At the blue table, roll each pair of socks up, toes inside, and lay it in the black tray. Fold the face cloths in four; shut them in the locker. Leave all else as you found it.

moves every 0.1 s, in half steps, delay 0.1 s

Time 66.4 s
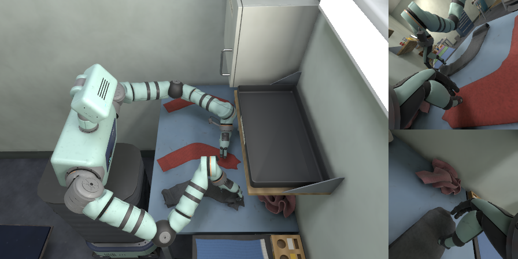C550 R531754372500600500591500459053t513506604i518573605m503572605e465733326 L527756424499598483505517598009t513471604i518450605m503450605e470714493

hold
R500498500
hold
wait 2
L504498490500488500500e504494496
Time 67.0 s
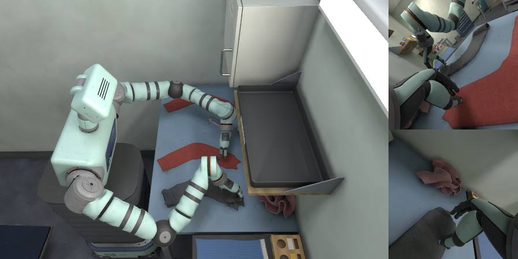C550 R531754372500600500591500459053t513506604i518573605m503572605e465733326 L527756424499598483505517598009t513471604i518450605m503450605e470714493

L510500480502478500500
L512500478502474498500
L510498478502474498500
L510498478502474500500
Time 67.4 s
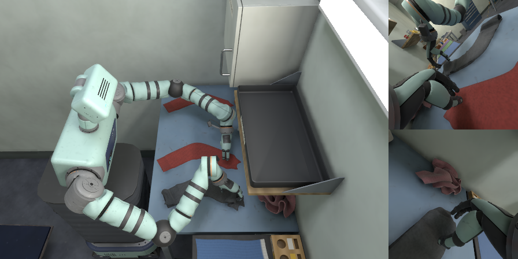C550 R531754372500600500591500459053t513506604i518573605m503572605e465733326 L529757420501599484492516598009t513471604i518450605m503450605e470713493

L512500478502474500500
L512500478502474500500
L510498478502476500500
L506498486502486498500
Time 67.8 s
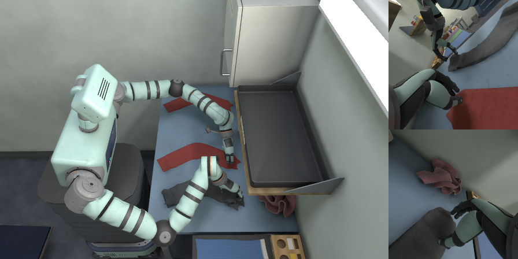C550 R531754372500600500591500459053t513506604i518573605m503572605e465733326 L532757416504599486472515595009t513471604i518450605m503450605e471711492

L500496496500496498500
hold
hold
R514492492504500508500t500503500i500496500m500497500
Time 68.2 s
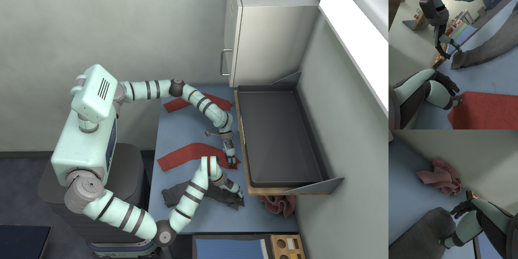C550 R531754372500600500591500459053t513506604i518573605m503572605e465733326 L533757414505599487466514593009t513471604i518450605m503450605e471710491

R532488482508502518500t500508500i500491500m500492500
R536486478510502520500t500503500i500497500m500499500
R536486480510500520500t501515498i499490499m500495499
R536486480510502518500t500503500i500497500m500496500
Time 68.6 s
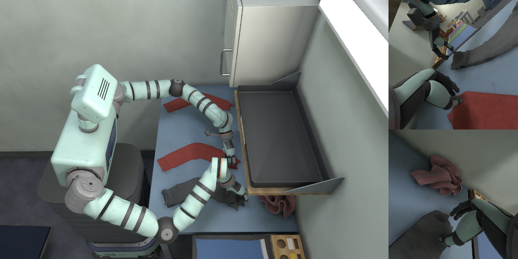C550 R537753369489599505590512458043t513511604i518567605m503567605e468729328 L533757414505599487466514593009t513471604i518450605m503450605e471710491

R532486482510502516500t500504500i500495500
R516490488506500510500t499500501m500496501
R502494496t500508499i500494500m500498500
Rt502523494i499486497m500493498
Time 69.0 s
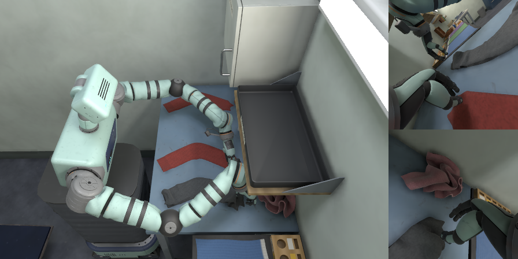C550 R543751366476596511587526459033t513516604i518562605m503563605e472722331 L533757414505599487466514593009t513471604i518450605m503450605e471710491

Rt500504500i500498500m500498500
Rt499494501i500504501
Rt499487503m500502501
R496502500498500496500
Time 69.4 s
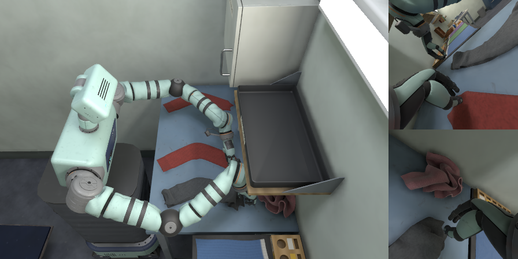C550 R543751366477597511587526459019t513526603i518557605m503560605e472722331 L533757414505599487466514593009t513471604i518450605m503450605e471710491

R496510502494500488500
R496518504492500484500
R498520504492500482500
R498520504492500482500
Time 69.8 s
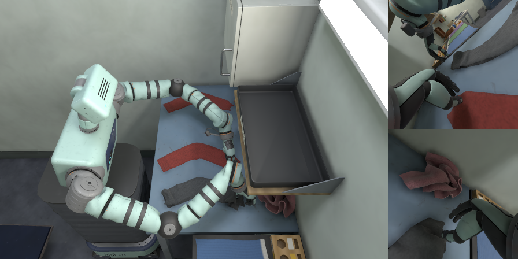C550 R544754366484598508589518458030t513518605i518561606m503561605e470725330 L533757414505599487466514593009t513471604i518450605m503450605e471710491

R496520504492500482500
R496520504494500486500
R496514502
R494512502
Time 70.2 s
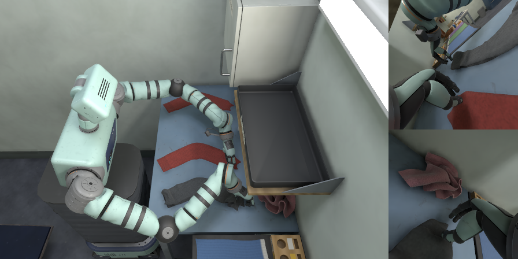C550 R544759367497600502590504458030t513518605i518561606m503561605e468729328 L533757414505599487466514593009t513471604i518450605m503450605e471710491

R494510500
R496510500
R496510502
R496506502
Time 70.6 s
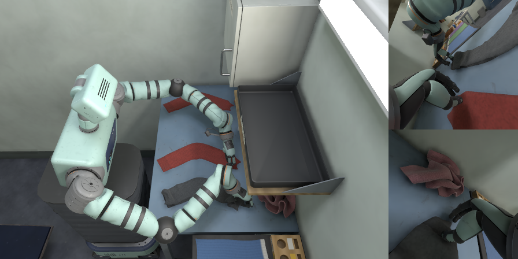C550 R543762367497600502591504458030t513518605i518561606m503561605e467731328 L533757414505599487466514593009t513471604i518450605m503450605e471710491

hold
hold
R496498500t500504500i500496500m500497500
Rt500506500i500494500m500495500
R494498500t500506500i500494500
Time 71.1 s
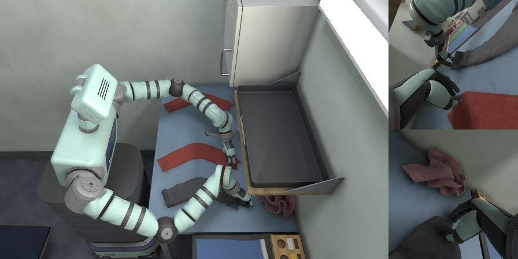C550 R543763367497600502590504458029t513518605i518560606m503560605e467732328 L533757414505599487466514593009t513471604i518450605m503450605e471710491

Rt500506500i500494500m500495500
R496498500t500505500i500494500m500495501
R496498502t500505500i500494500
R494498502t500506500i500493500m500495500
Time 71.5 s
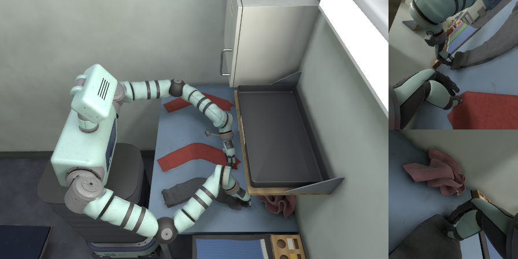C550 R543763367497600502590504458015t513525605i518553606m503554605e467732328 L533757414505599487466514593009t513471604i518450605m503450605e471710491

Rt500506500i500493500m500494500
R496498500t500506500i500493500m500494500
R496498502t500506500i500492499m500495500
R496500500t500507500i500492498m500494500
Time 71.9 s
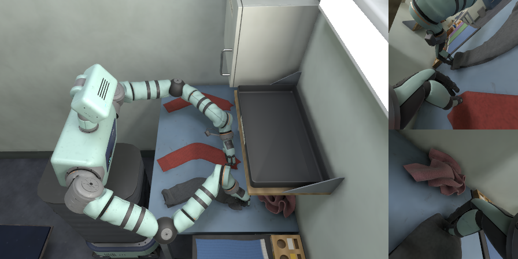C550 R542763368497600502590504458004t513530605i518546606m503548606e466732328 L533757414505599487466514593009t513471604i518450605m503450605e471710491

R496500500t500509499m500494500
Rt500504498i499497499m500494499
Rt500507498i499496499m500497499
Rt502522492i498488495m501494496
